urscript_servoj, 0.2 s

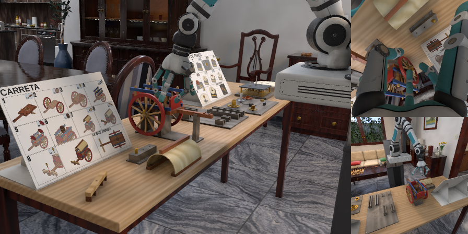R joints -22 22 121 -3 23 26, 532 187 1004, 24 7 -97, 97 -3 23, 50, tips 0 -34 146, 111 -36 131, 19 26 146, -20 27 146, -112 -36 129. Torso joints 764. Base. Camera -82 1272 1276, 46 -85 -27, -88 -48 3
servoj([-0.3851, 0.3794, 2.1063, -0.0464, 0.4061, 0.4471])
rq_move(174)
set_thumb([0.000, -0.034, 0.146])
set_index([0.111, -0.036, 0.131])
set_middle([0.019, 0.026, 0.146])
set_ring([-0.020, 0.027, 0.146])
set_little([-0.112, -0.036, 0.129])
set_torso([0.764])
set_base([0.000, 0.000, 0.0000])

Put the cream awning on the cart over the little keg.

servoj([-0.4767, 0.4156, 2.0928, -0.0166, 0.4640, 0.5097])
set_thumb([0.000, -0.033, 0.146])
set_index([0.113, -0.037, 0.129])
set_middle([0.019, 0.027, 0.146])
set_ring([-0.019, 0.027, 0.146])
set_little([-0.112, -0.037, 0.129])
set_base([0.000, 0.000, 0.0004])
